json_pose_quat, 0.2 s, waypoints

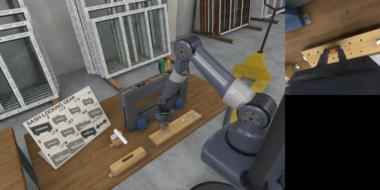R 490 81 783, -1 0 -100, 0 -100 0, 31. Base. Camera -145 659 1629, 68 -46 -57, -59 -81 -6
{"arm": {"position": [0.490, 0.081, 0.783], "rotation": [0.002, 1.000, 0.001, -0.003], "gripper": 0.031}, "base": [0.000, 0.000, 0.000]}

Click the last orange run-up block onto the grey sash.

{"arm": {"position": [0.491, 0.079, 0.822], "gripper": 0.000}}
